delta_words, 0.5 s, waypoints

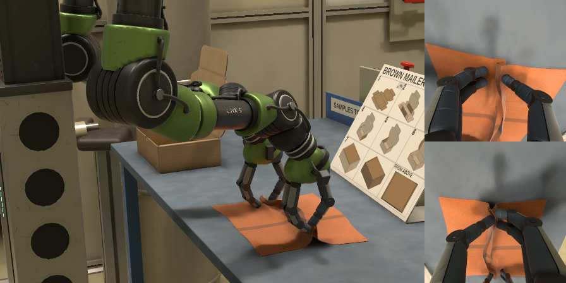R 164 494 1277, 0 100 0, -93 0 -36, 0, tips 0 -9 143, 12 8 144, -12 8 144. L 96 521 1505, 0 100 0, 94 0 33, 23, tips 0 19 143, 12 -21 144, -12 -20 144. Base. Camera 536, -1 25 97, 100 4 0

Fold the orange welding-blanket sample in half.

R right 0t500514494i500489495m500489496 L down 5 tipaway 0 close 15t500494501i500508501m500507501 B500500500
